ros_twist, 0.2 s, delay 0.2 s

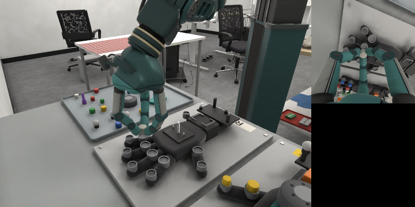R 285 498 91, 0 0 -100, -85 -53 0, 11, tips 0 -14 152, 13 7 153, -11 6 152. Base. Camera 211 845 332, 12 -88 -47, -99 -12 -3

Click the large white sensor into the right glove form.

twist: {linear: {x: -0.006, y: -0.001, z: -0.034}, angular: {x: 0.00, y: 0.00, z: 0.00}}
gripper: {position: 0.000}
thumb: {thumb_x: 0.000, thumb_y: 0.000, thumb_z: 0.000}
index: {index_x: 0.000, index_y: 0.000, index_z: 0.000}
middle: {middle_x: 0.000, middle_y: 0.000, middle_z: 0.000}
cmd_vel: {linear: {x: 0.000, y: 0.000}, angular: {z: 0.00}}
